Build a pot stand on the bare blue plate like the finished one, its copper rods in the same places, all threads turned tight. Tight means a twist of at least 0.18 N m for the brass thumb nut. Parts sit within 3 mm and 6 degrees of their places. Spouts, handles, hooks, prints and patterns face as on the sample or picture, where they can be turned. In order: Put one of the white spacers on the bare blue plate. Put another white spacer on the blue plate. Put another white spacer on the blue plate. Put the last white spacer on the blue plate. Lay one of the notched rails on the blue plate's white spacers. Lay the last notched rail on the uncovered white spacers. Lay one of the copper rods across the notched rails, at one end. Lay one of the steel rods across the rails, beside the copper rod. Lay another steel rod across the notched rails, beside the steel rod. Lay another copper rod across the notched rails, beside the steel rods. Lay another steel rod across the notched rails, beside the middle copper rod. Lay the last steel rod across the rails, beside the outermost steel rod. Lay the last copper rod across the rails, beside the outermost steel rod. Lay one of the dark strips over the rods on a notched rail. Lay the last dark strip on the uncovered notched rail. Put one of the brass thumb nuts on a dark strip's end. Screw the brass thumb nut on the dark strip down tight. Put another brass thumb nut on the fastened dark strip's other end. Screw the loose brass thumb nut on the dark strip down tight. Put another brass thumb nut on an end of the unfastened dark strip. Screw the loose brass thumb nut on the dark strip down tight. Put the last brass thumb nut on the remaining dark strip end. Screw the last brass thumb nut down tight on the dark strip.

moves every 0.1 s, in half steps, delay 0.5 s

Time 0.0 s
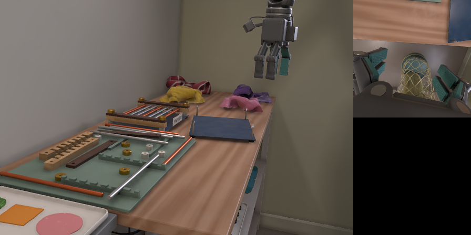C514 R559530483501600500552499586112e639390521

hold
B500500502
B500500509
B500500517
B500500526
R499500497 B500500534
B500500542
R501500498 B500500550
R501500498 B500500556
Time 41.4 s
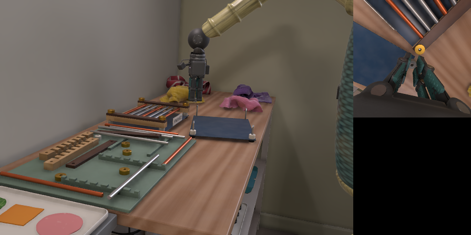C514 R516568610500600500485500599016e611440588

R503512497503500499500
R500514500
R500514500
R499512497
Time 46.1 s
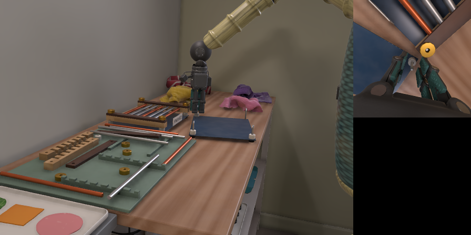C514 R519577610500600500485500599032e610443589

R419494408501514498500e417484458
R418498405500516500500
R419500408499516502500
R418500405499514502500
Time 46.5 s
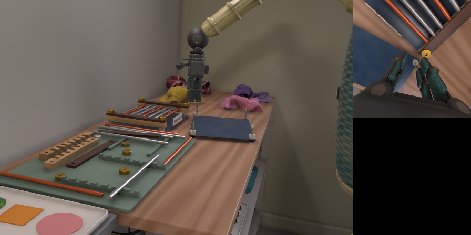C514 R511566601499600500490500600046e606436584

R418498405500514500500e421498449
R417498407499516502500
R419500408497516501500
R417498407499514502500
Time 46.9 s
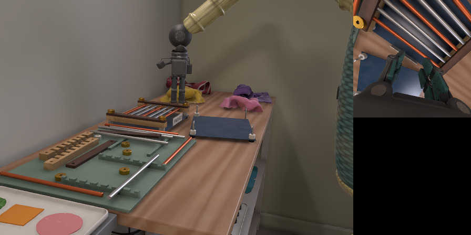C514 R494566580500600501502499600046e587432573

R418500405500514500500e427510439
R418500405500514500500e431516440
R418498410499514502500e435514435
R419500408499516502500e435518433
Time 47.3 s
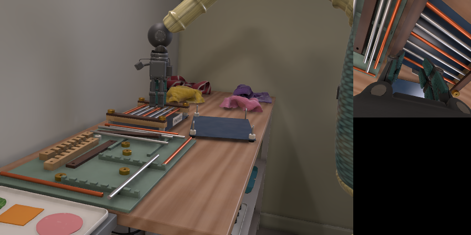C514 R476566559500600500514500599046e569432560

R421504409499516502500e435524433
R425510414499512502500e439528435
R442520433500510500500e451532449
R459528455500508500500
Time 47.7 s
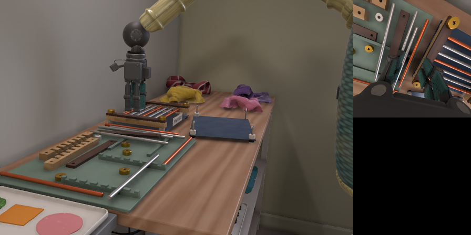C514 R458566539501600500524500597046e553435545

R479528477
R493520491
R501510498
R502504501
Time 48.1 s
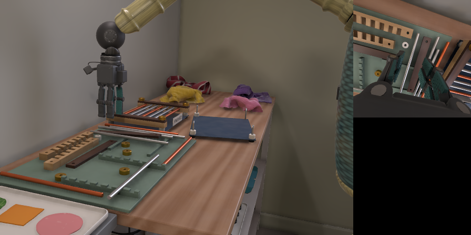C514 R442568520501600500534500594046e540441531

hold
hold
hold
hold
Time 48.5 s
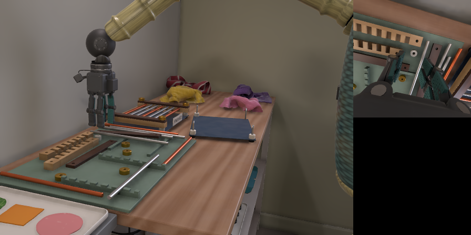C514 R440573517501600500536500593046e536445529

R500502500500500500479
R500512500500498500500
R500524500500496500500
R500530500502496501500
R500532500502496501500
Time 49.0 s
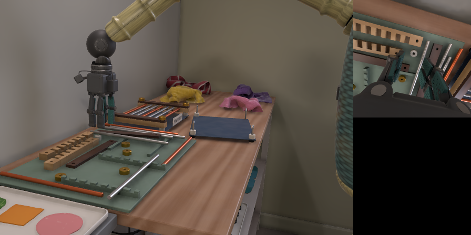C514 R440573517501600500536500593046e536445529

R501528498
R500524500
R500518500
R501516498
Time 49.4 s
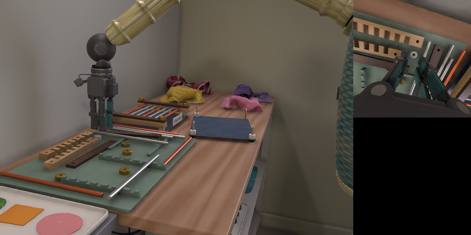C514 R440578517500600500534500594025e535447529

R501510498
R500504500
R500500500
hold
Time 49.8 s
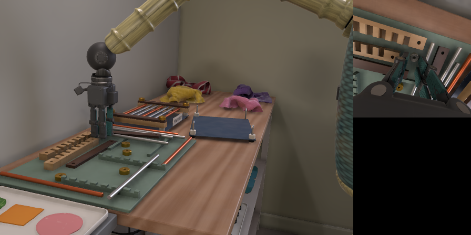C514 R440583517500600500533499594025e533451528

hold
R500500500500500500487
hold
hold
hold
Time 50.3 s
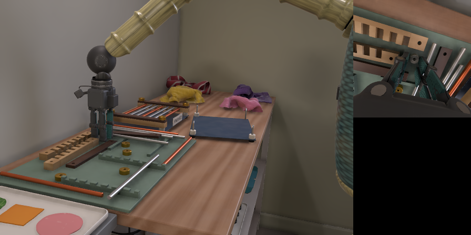C514 R440585517500600501533499594025e533451528

R501488498
R501468498e512484509
R502444501e521470512
R507428505e527456508
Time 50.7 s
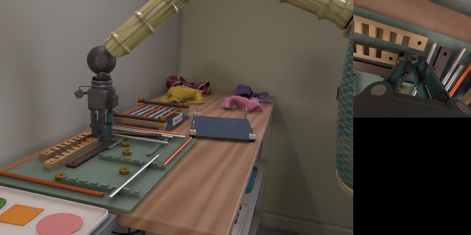C514 R440585517500600500533499594020e533451528

R524426515498500499500e537446514
R554440533e553440528
R580460554e565442543
R596480564e570448552
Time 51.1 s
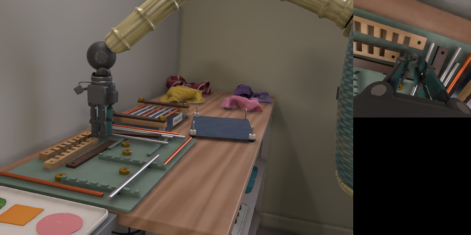C514 R440578517500600501533499594020e535448530

R603496568e570456552
R604500569e571462550
R604500569e573466551
R604500569e574468549
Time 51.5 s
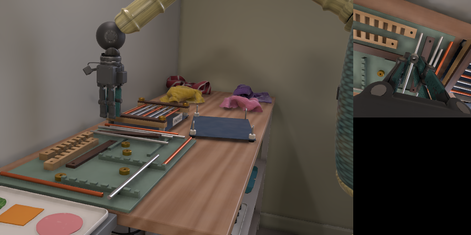C514 R450565524500600500533500595020e546435535

R604500569e575472545
R604500569e578474544
R603500568e580478543
R603500568e581480541
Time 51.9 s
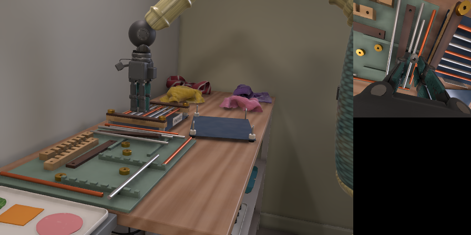C514 R473565540500600500533500595020e562426547

R604500569e583484540
R604498569e586484539
R604500569e587488535
R604500569e588492533
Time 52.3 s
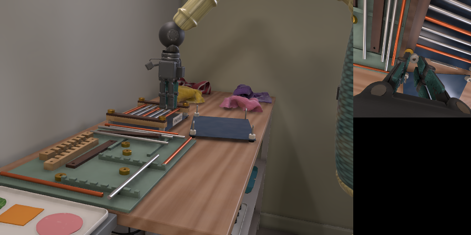C514 R496565555499600500533500595020e580420557

R604500569e591496530
R603498568e592498528
R603500568e593500524
R604500569e594502522
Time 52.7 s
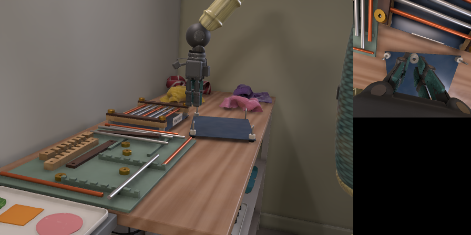C514 R519565570499600500533501595020e599417566

R603500568e596506519
R601500568e593508513
R591504560e579510510
R572508548
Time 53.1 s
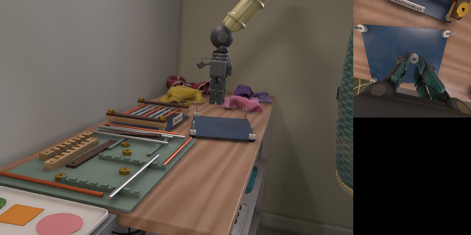C514 R541565586499600499533501595020e621417573

R549510535
R526510521
R512508509
R503506503
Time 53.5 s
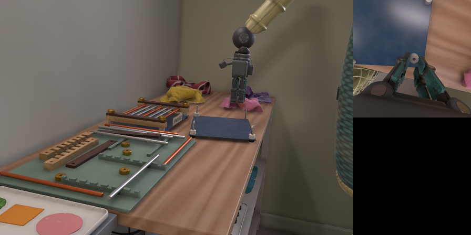C514 R563565600499600499533501595020e642419578

R500502500
hold
hold
R504500495495500502500
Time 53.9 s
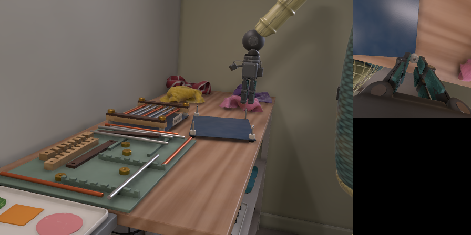C514 R570568605500600500533500595020e646421579

R509502493490500503500
R514506492488500504500
R512506492487500506500
R507508492
R503510497497500501500
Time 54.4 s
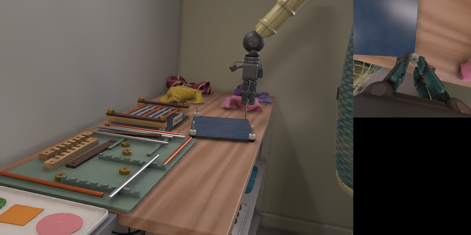C514 R571568605500600500533500595020e648422579

R499512497e501512509
R498514499
R500514500
R499512502
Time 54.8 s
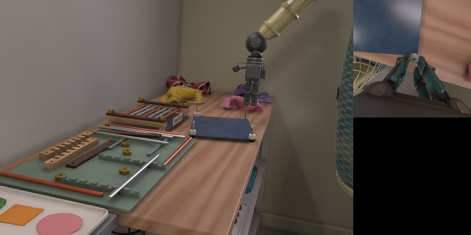C514 R573570604496600491533510594020e656427583

R500510500
R502508501
R501506498508500496500
R499504497515500495500
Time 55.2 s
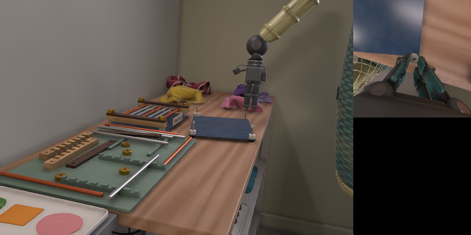C514 R573573604497599490533510594020e655429584

R499502497513500494500
R500498496510500495500
hold
hold
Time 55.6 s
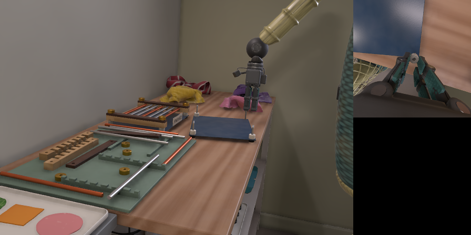C514 R573575604496599491532510594020e653429584

hold
R500510500
R500520500
R500530500e481514510
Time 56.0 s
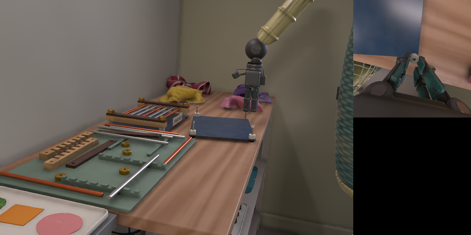C514 R573575603500600500532500595020e643423580

R500532500e479516511
R501526498e484512509
R501514498e489506507
R501506498e493504502
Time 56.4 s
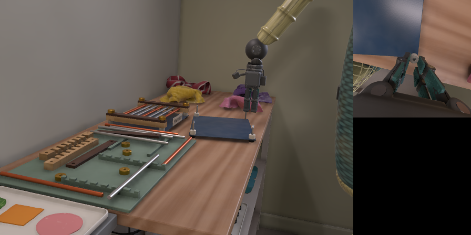C514 R573577603500600499532501595020e642424581

R499502497e497502501
Re499502502
hold
R500500500
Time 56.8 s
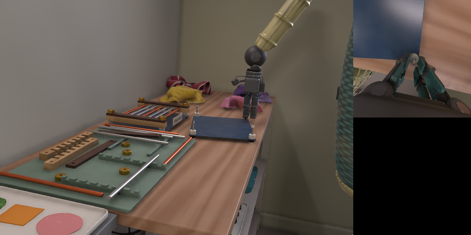C514 R573583603500600499532501595020e639427583

hold
R501498498500500500512
hold
hold
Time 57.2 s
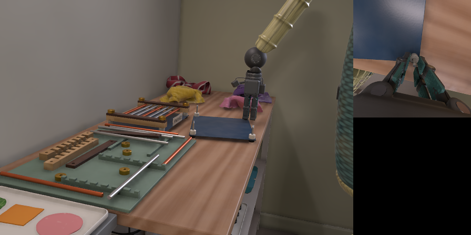C514 R573584603500600500532501595020e638427584

hold
R498498499
R500484500
R501468498e518484487
R499450497e529476481
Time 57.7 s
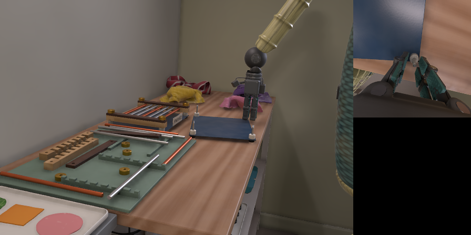C514 R573584603500600499532501595032e639427584

R495440496e534474478
R478440485501494498500e518474479
R455448471501488498500e496478483
R429466454500480500500e466486489
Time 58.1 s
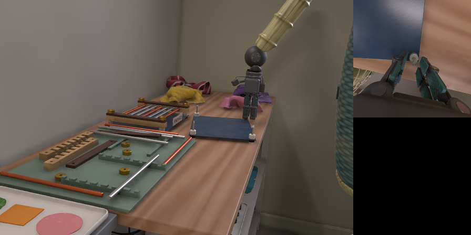C514 R573580603500600499532501595032e640425582

R411484441500474500500e439496497
R402494436500470500500e425502500
R399498434500470500500e420506498
R399500434499470502500e418510497
